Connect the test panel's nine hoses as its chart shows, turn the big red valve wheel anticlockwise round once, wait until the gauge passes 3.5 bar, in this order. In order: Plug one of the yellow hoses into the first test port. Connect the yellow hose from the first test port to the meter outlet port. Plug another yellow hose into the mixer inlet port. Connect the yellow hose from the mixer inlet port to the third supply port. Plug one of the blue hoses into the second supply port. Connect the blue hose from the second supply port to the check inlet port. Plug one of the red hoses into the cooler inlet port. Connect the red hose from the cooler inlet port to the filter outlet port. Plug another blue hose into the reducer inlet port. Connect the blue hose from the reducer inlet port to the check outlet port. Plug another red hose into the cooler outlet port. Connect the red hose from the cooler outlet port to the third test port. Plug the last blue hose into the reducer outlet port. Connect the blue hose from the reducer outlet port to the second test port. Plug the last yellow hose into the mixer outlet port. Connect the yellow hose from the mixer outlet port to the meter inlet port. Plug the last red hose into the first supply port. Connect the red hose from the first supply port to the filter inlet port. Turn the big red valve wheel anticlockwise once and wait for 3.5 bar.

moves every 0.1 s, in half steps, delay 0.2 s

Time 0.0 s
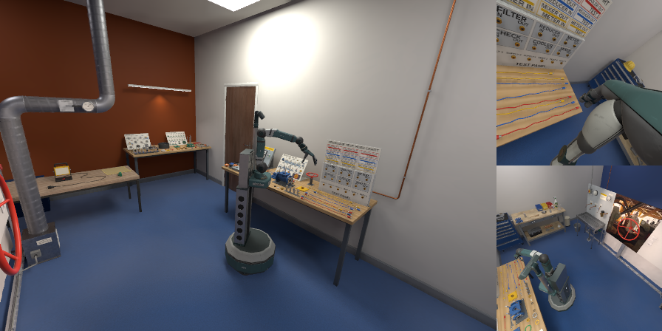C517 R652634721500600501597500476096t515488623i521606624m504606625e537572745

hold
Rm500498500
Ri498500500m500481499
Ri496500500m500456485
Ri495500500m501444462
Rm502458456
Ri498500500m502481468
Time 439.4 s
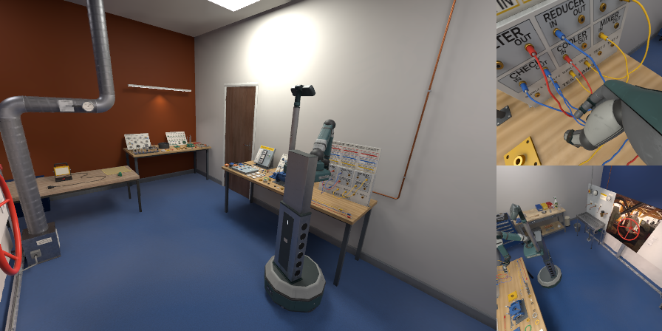C517 R702678755473569567587547486014t515526624i515567626m506543574e680543707

R413562477495452476500
R413562477497452475500
R415562479498450476500
R425560500498450476500
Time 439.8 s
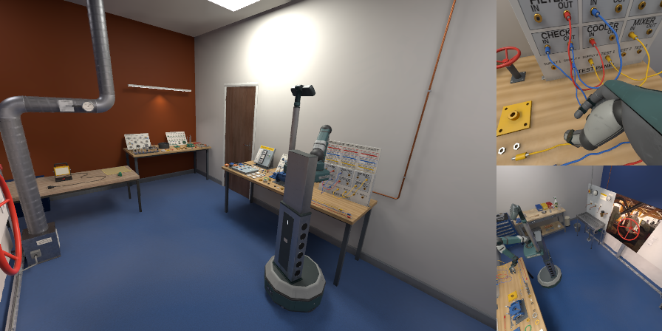C517 R683692749465578552594529519014t515526624i515567626m506543574e679557720

R438556535500452477500
R442560555501452476500
R440570556501454476500
R445566522500464483500
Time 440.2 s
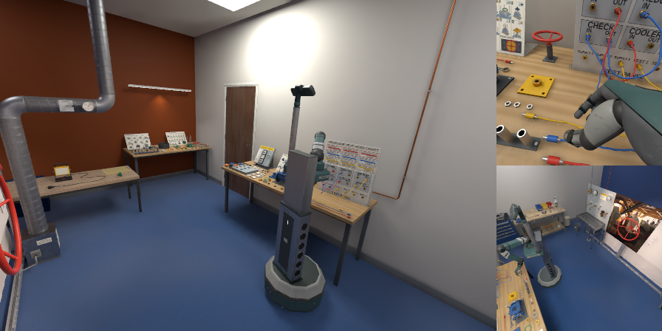C517 R668705749464585538584512553014t515526624i515567626m506543574e671573732

R460552467500482492500
R475538434501494499500
R482532432
R486526448
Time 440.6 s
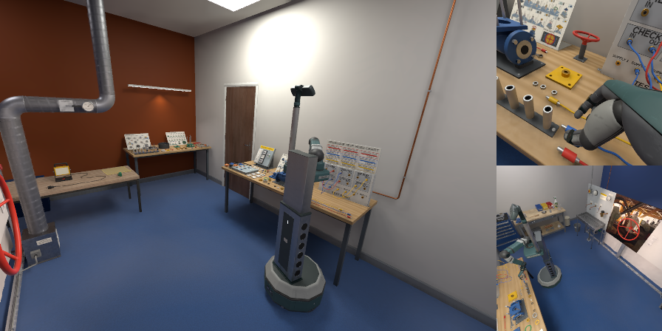C517 R657719751467590528568502573014t515526624i515567626m506543574e663588739

R491518466
R497510480
R500504492
hold
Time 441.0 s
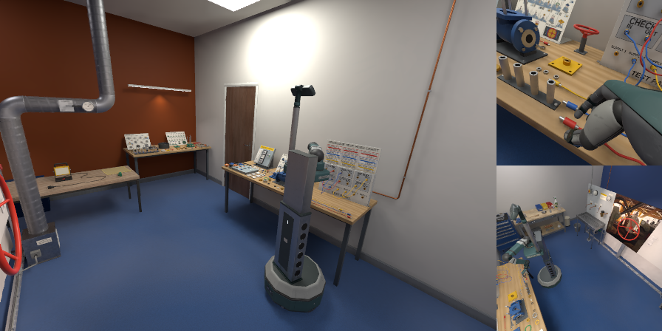C517 R654725740467590529568502573014t515526624i515567626m506543574e662599740

R500500500500500500500
hold
R501502504
R504510510501502501500
R507516515503506503500
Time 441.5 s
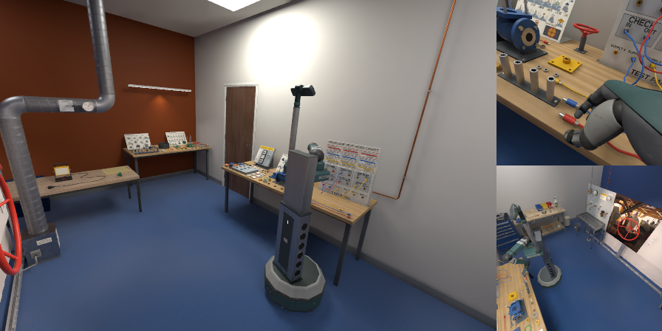C517 R654725739467590529568502573014t515526624i515567626m506543574e662600740

R512522520504506504500
R513526521503506503500
R515528522503506503500
R512528517503506503500
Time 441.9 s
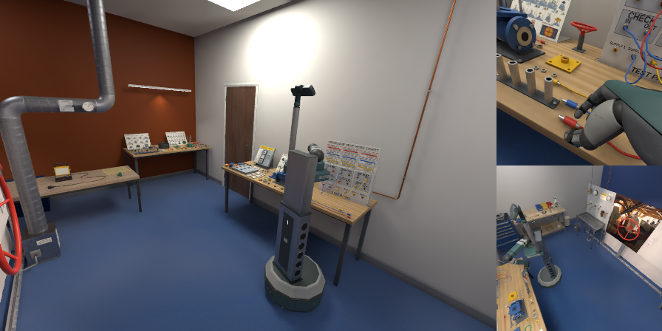C517 R655729742466589532570502571014t515526624i515567626m506543574e663603739

R507526510
R504522504
R503514500
R501508499
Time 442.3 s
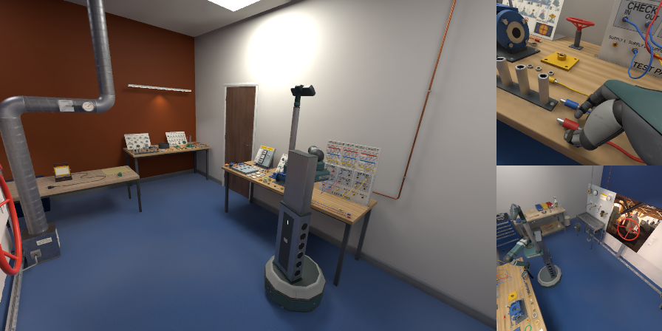C517 R657735746466587534573502569014t515526624i515567626m506543574e664609739

hold
R500502500
hold
hold
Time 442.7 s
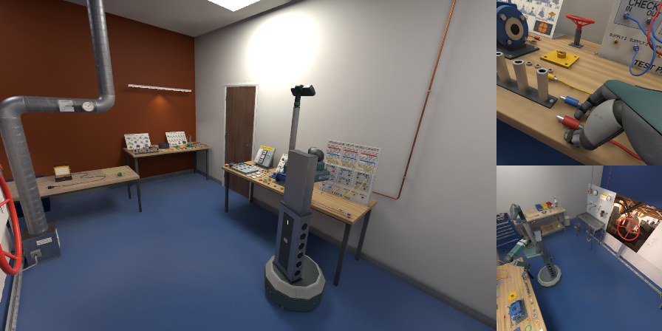C517 R657737746466587535573501569013t515526624i516566625m506543574e664610739

Rt500505500i500495500
hold
Rt500505500i500494500
Rt500504500i500494500
Rt500504500i500494500
Rt500504500i501493500
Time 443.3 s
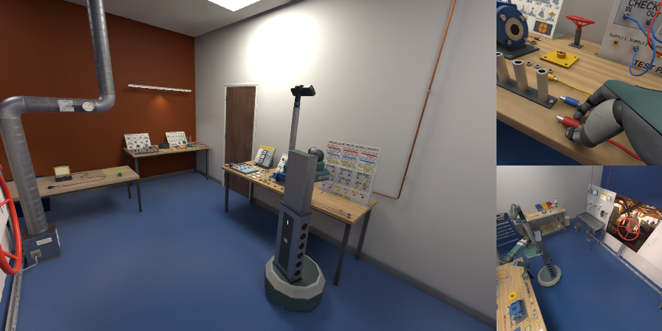C517 R658737746466587535573501568007t515531624i516563626m506543574e665610739

Rt500503499i501494498
Rt501510497i502487495m500500498
Rt502517494i503481492m500500497
Rt502520493i503480492
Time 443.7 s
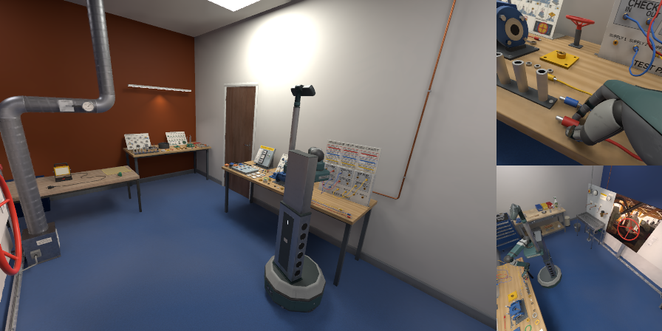C517 R658737746466587535573501568004t515533625i516560626m506543574e665610739

Rm500500497
Rt502520493m500500497
Rm500500497
R500500500
Rm500500497
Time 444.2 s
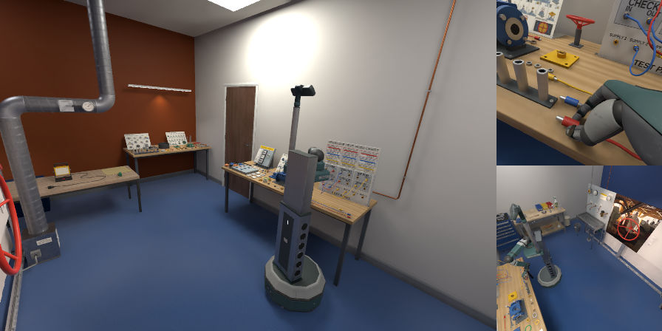C517 R657737746466587534573502569002t515534624i516558625m507544569e664610739

Rt502517494i503483494m500500497
R500498500t501511497i502489497m500500497
R500494500t501509497i502491497m500500497
R500484500m500500497
R500474500m500501498
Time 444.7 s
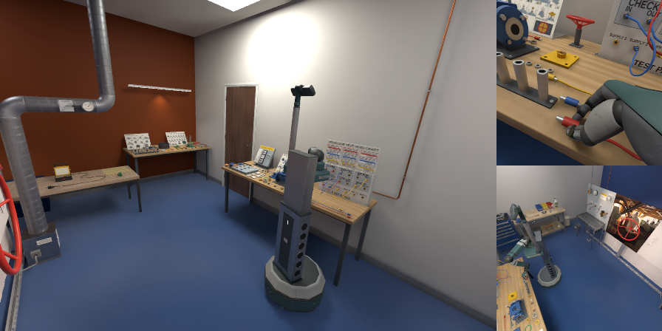C517 R657736746466587534573502569003t515534624i516559626m507544566e664610739

R500466497
R500462500
R500472500
R500488500
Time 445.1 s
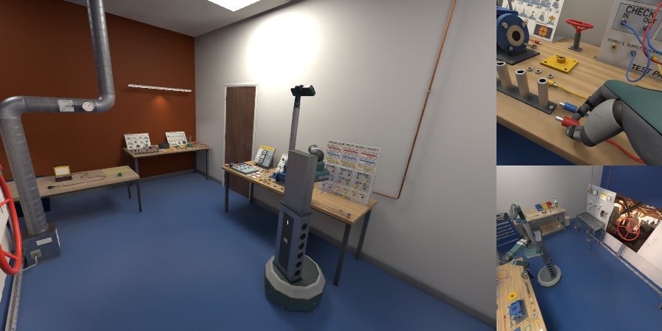C517 R658729746466587534573502568004t515533624i516559626m507545563e665603739

hold
hold
R510490498500506503500
R524480498499514507500
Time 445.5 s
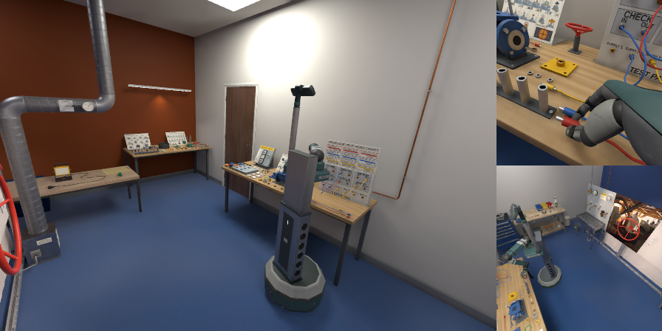C517 R658728746466587534573502568004t515533624i516559626m507545563e665601739

R541470498499522510500
R557460496497528511500
R571448496496536516500
R585440496496542518500
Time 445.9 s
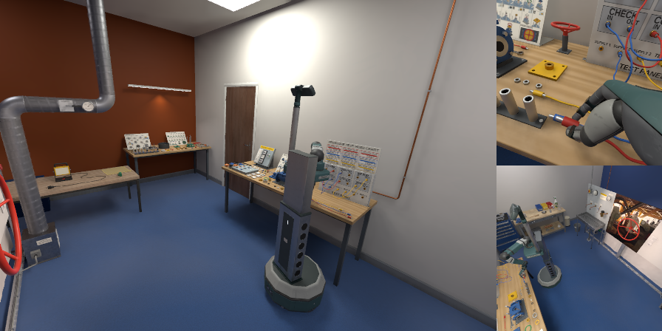C517 R664723746465586538581506559004t515533624i516559626m507545563e669597738

R592434494496544518500t502511497i501490497
R593432493498546520500t502513496i501488496
R593432493499544518500t502515495i501486495
R595432494499544518500t502516495i502484494
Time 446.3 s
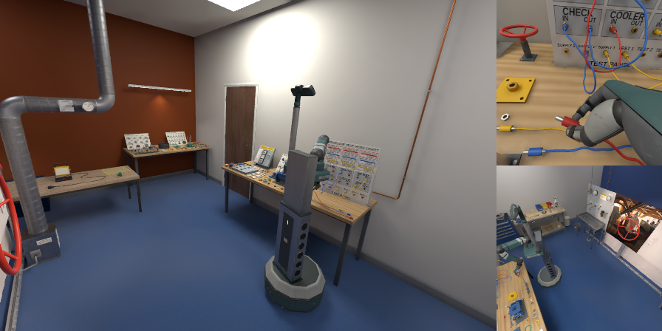C517 R682709746467582547593520531003t515533624i516559626m507545563e682579730

R596432493499544518500t502518494i503482493
R596432493499542518500t503520493i504480492
R596432493500540517500
R596432493500540517500
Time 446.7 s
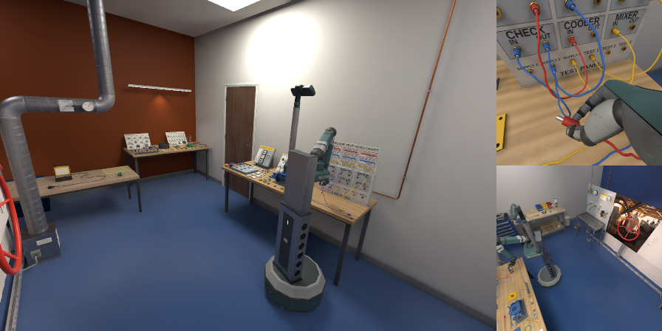C517 R705692745473577558593536495003t515534624i516559626m507545563e690555712

R595432494500540517500t503519493
R593432493500538517500
R595432491502538516500
R596438493502538516500
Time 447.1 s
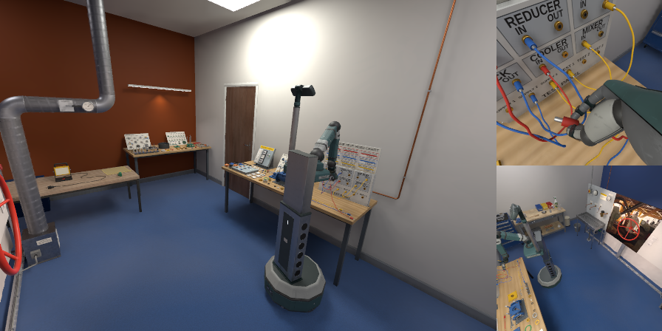C517 R722679745481574564584546472002t515535624i519559626m507545563e690545702

R600464494500538517500
R603498494500540517500
R595542494502536516500t505518493i500479491
R578574494502528510500
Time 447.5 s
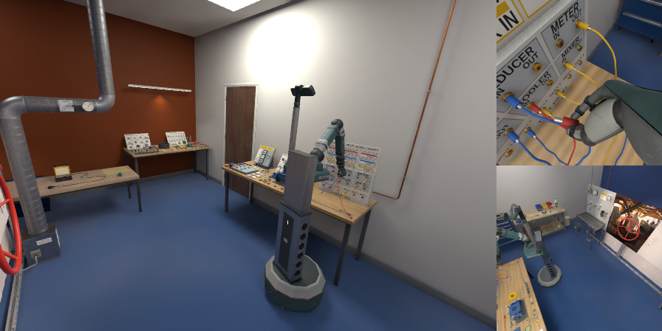C517 R747669744492571570563558448002t515535624i520559626m507545563e693541693

R554590496502518507500
R533590501500510503500t505519493i502480492
R527570512
R532546522
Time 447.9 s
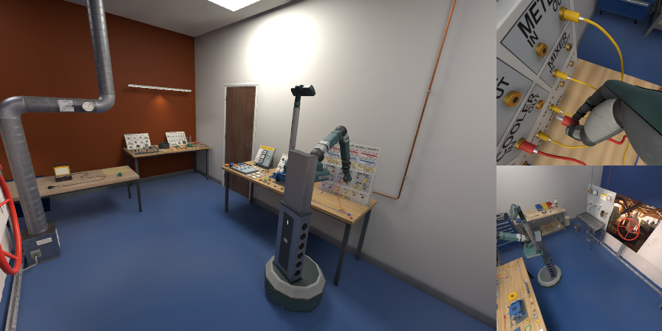C517 R759685744498571571550562439002t517534624i516559626m507545563e703554697

R527526521501498499500
R517512514
R507504507t500516495i503483494m500500499
Rt500510497i502489497
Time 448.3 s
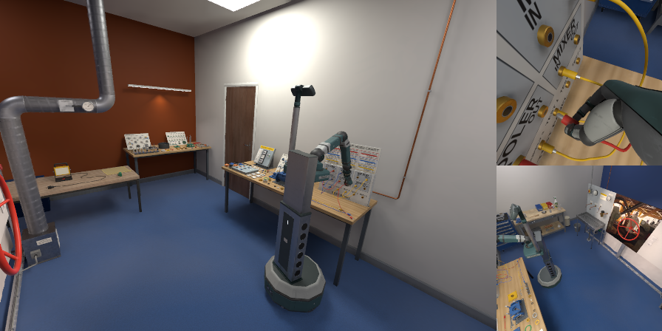C517 R765694749498571571550562440002t518534624i516559626m507545563e709566701

R501500499500500500500t499508498i501491497
hold
hold
hold
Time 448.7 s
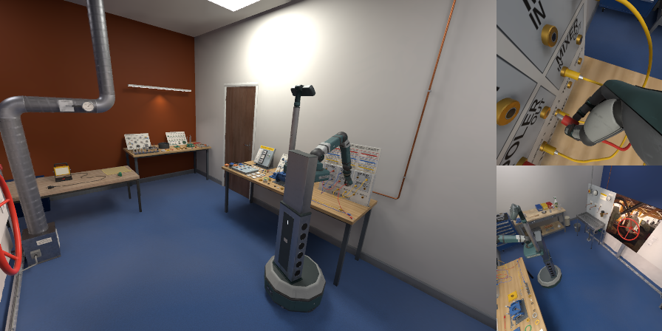C517 R765694749498571571551562440003t517533624i516559626m507545562e709566701

hold
hold
R501500501499496499500
R504500504499490496500
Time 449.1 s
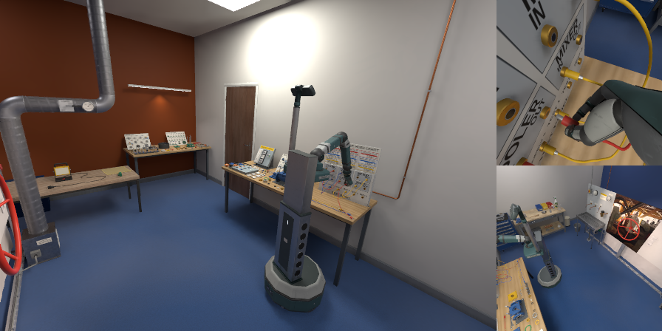C517 R765694749498571571551562440004t517533624i516559626m507545562e709566701

R509500506498486493500
R510500507497484492500
R509500508
R509500508
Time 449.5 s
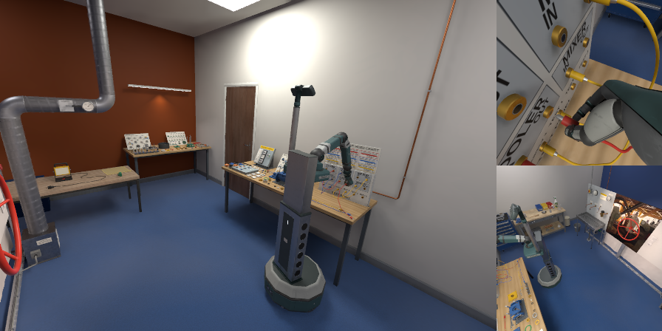C517 R766694750496572570558559443004t517533624i516559626m507545562e709567701

R507500507500500500500
R507500507t499510497
R507500507
R507500507
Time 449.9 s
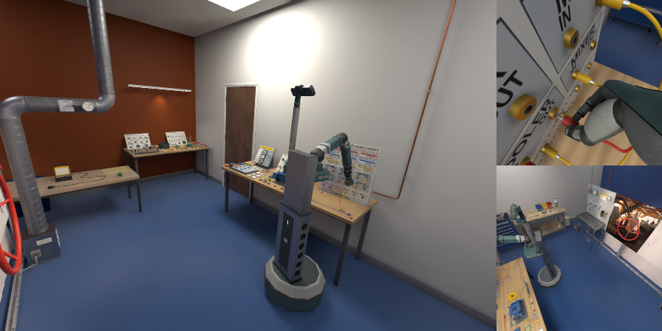C517 R768694752494572569560558445004t517533624i516559626m507545562e709568701

hold
Rt502509497
R500500500t501504499i501494498
Rt500503499m500500501
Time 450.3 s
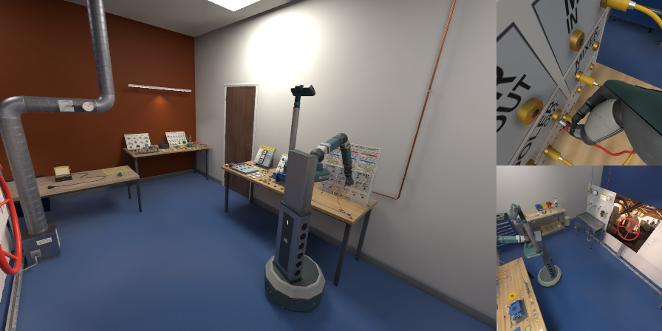C517 R769694753494572569560558445000t516540622i517552624m507545562e710569701

Rt499498502i500501502m499499512
Rt499499502
Rt500500501i500499501
Rt500504501i500497500
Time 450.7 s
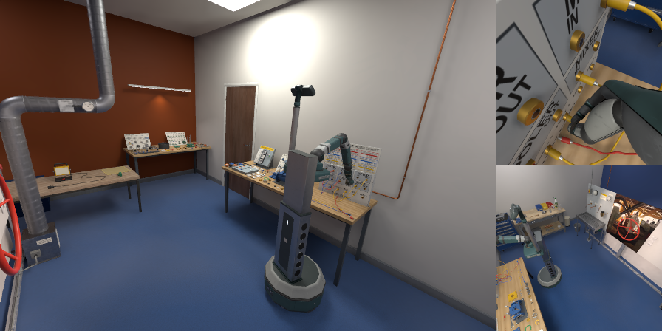C517 R769694753494572569560558445000t515539623i517553625m506543568e710570701

Ri500498500
Rt500508497i501492497m500500499
Rt502516494i503483494m501500497
Rt501507497i502492497
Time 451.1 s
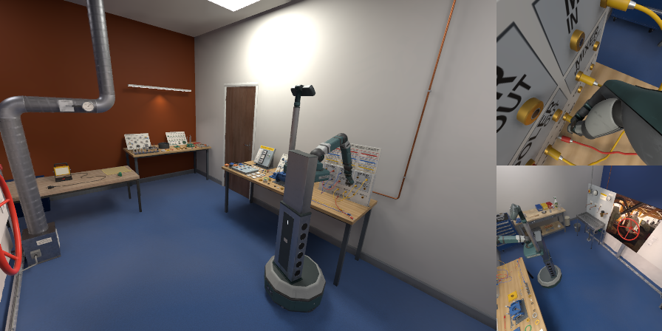C517 R769694753494572569560558445000t515541625i516552626m506544574e710570701

Rt501505499i501495499m500500497
Rt500504499i500496499m500500497
Rm500500497
Rt500504498
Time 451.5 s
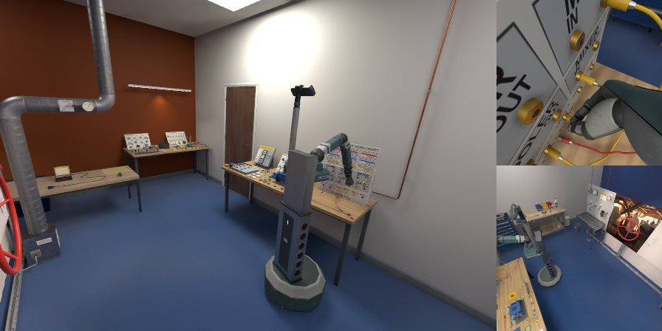C517 R769694753494572569560558445000t515541625i517551626m506544571e710570701

Rt500503498i500497499
hold
Rt501505498m500500501
Ri501498499
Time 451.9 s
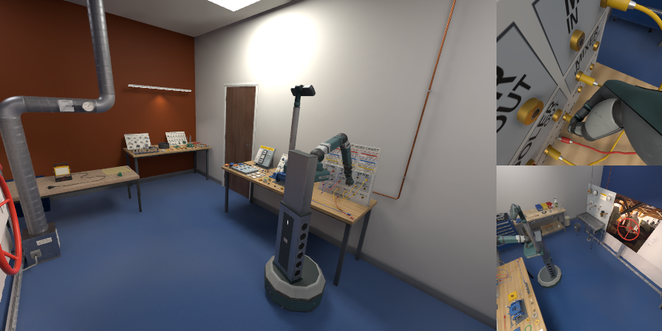C517 R769694753494572569560558445000t515539624i517550625m507544568e710570701

Rt501505499m499500500
Rm500500499
Rt500504499i500501500m500500501
Rt500504499
Rt500503499m500500503
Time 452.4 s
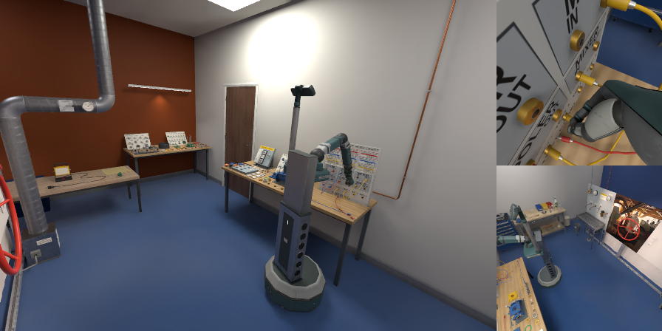C517 R769694753494572569560558445000t515538625i518549625m506544569e710570701

Ri500502500
Rm500500502
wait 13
Ri500502500
hold
Rt500503498
hold
hold
R499498499t500505499i500501500m500500499
R490496490t500503499i500503500
R478492479t500495500i499511502m500500501
R464484468500502500500t500487500i499519502m500500503
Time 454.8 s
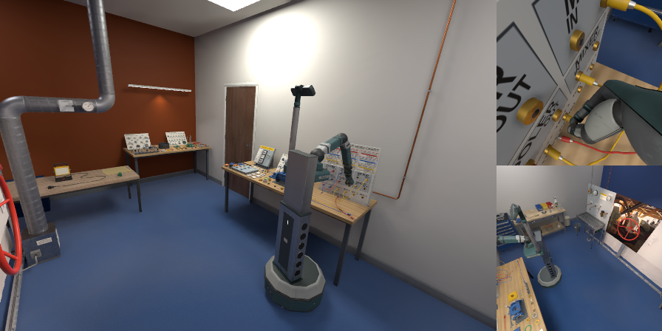C517 R769694753494572569560558445000t515538624i518549625m506544572e710569701

R455472460t500486500i498523502
R461440465t500490500i498514499
R471416472499498499500t500496500i498505498
R477434455493484493500
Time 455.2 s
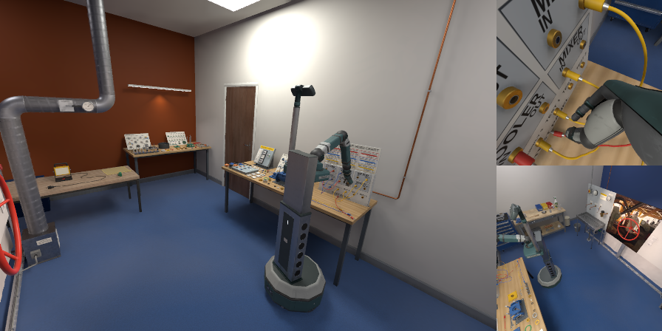C517 R762690746495572569559558444011t514528624i517564627m506544574e707562699

R479468432488468486500t500501500
R477494414483460480500
R471506403478456479500
R470510399476454479500
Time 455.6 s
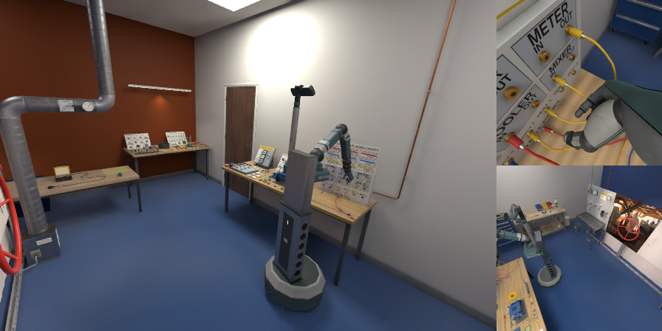C517 R757678735492575565569552449017t515524624i515569625m506544574e701548691

R470514399474456478500t501501500
R470528399473458479500
R470542402471458481500
R471554406470462482500
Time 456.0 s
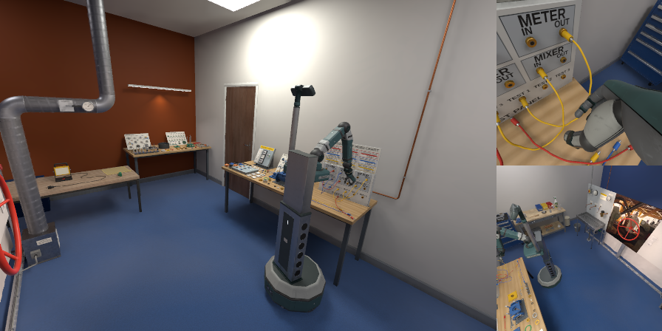C517 R750680713486587547590531469016t515525624i515569625m506544574e702544682

R473562407471464484500
R473568410471466484500
R473572413470468485500
R473572416469470486500
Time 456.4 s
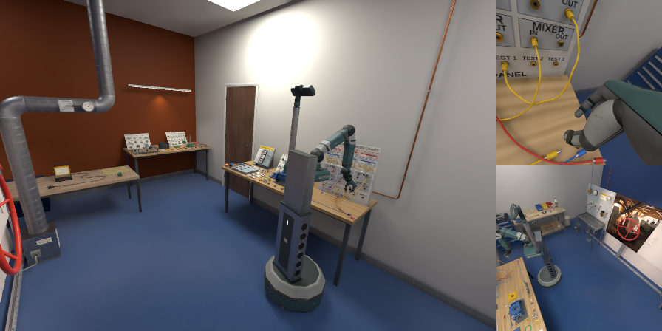C517 R744691692489597524599513493015t515526624i515569625m506544574e710550675

R473574416470472488500
R476574424472476489500
R480574434474480492500
R487570456483488495500
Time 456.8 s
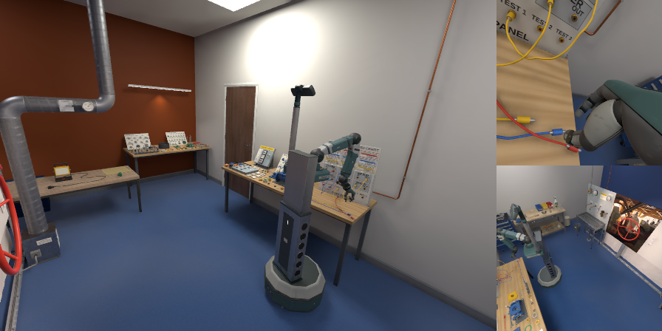C517 R738707673497600499599504514015t515526624i515569625m506544574e722566667

R494564480491494497500
R498548493
R500530497
R499514499
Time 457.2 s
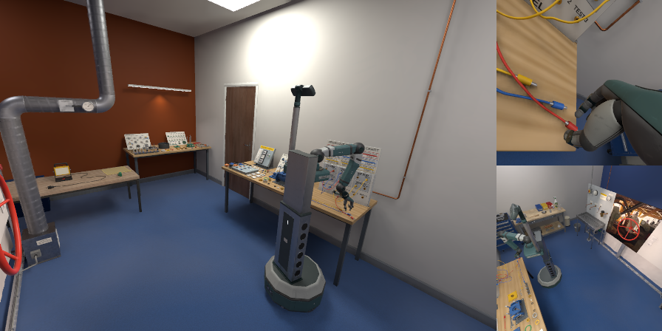C517 R736723663502599486597502524015t515526624i515569625m506544574e728584661

hold
hold
R500500500
Rt500503500i500497500
R506500500497496500500
